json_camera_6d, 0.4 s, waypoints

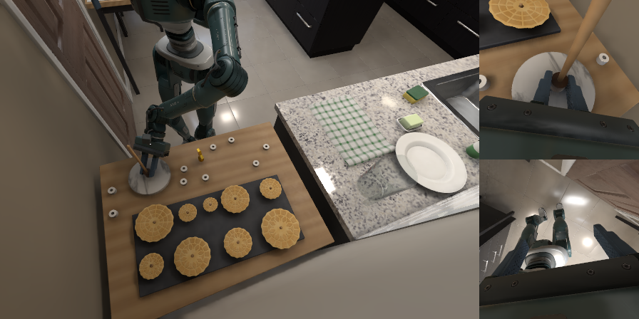R -514 -528 698, -7 48 88, -88 -44 17, 110. L -331 46 766, -26 95 17, -96 -27 8, 24. Base. Camera 758, 7 -48 -88
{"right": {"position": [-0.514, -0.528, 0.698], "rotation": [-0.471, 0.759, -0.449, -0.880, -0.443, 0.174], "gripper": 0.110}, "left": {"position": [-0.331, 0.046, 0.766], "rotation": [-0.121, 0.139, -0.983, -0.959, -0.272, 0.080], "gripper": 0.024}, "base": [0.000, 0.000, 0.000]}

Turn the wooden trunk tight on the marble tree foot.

{"right": {"position": [-0.514, -0.528, 0.698], "rotation": [-0.471, 0.759, -0.449, -0.880, -0.443, 0.173], "gripper": 0.110}, "left": {"position": [-0.328, 0.048, 0.765], "rotation": [-0.267, 0.078, -0.961, -0.861, -0.467, 0.201], "gripper": 0.000}, "base": [0.000, 0.000, 0.000]}
